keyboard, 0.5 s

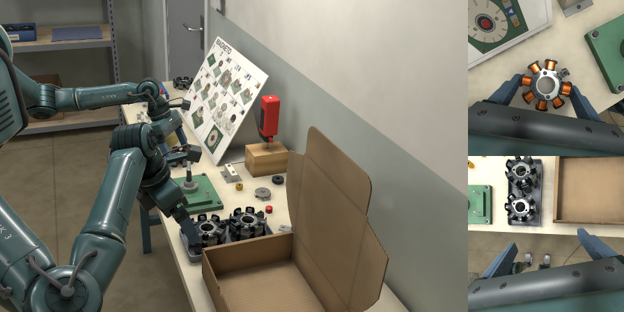R -92 571 753, 31 93 21, 55 0 -83, 110. L -144 698 1245, 39 91 -15, -36 0 -93, 88. Base. Camera 720, 1 49 87, 100 -3 0

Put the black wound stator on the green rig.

L> d9 r63 s35 k1 q10 x11
